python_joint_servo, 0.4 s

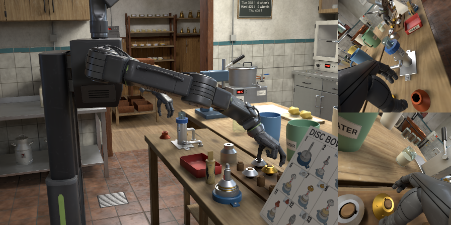R joints 76 18 -106 63 46 -64 95, 652 -140 62, 0 0 -100, 87 -50 0, 65, tips 12 1 105, 20 78 106, 5 78 105, -8 34 55, -18 33 50. L joints 64 106 -99 115 123 -31 -66, 320 423 121, 0 0 -100, -71 71 0, 44, tips 13 -11 105, 20 -68 106, 5 -68 105, -9 -34 56, -18 -33 50. Torso joints 840. Base. Camera 157 -1349 546, 10 97 -23, 99 -11 -2
right.servo_j([1.324, 0.320, -1.846, 1.104, 0.795, -1.112, 1.665])
right.gripper.move(0.065)
right.move_thumb(0.012, 0.001, 0.105)
right.move_index(0.020, 0.078, 0.106)
right.move_middle(0.005, 0.078, 0.105)
right.move_ring(-0.008, 0.034, 0.055)
right.move_little(-0.018, 0.033, 0.050)
left.servo_j([1.119, 1.858, -1.720, 2.002, 2.149, -0.547, -1.148])
left.gripper.move(0.044)
left.move_thumb(0.013, -0.011, 0.105)
left.move_index(0.020, -0.068, 0.106)
left.move_middle(0.005, -0.068, 0.105)
left.move_ring(-0.009, -0.034, 0.056)
left.move_little(-0.018, -0.033, 0.050)
torso.move(0.840)
base.move(0.000, 0.000, 0.000)

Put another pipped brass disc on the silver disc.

right.servo_j([1.267, 0.284, -1.848, 1.016, 0.768, -1.058, 1.664])
right.move_ring(-0.008, 0.034, 0.054)
left.gripper.move(0.045)
left.move_little(-0.018, -0.033, 0.051)
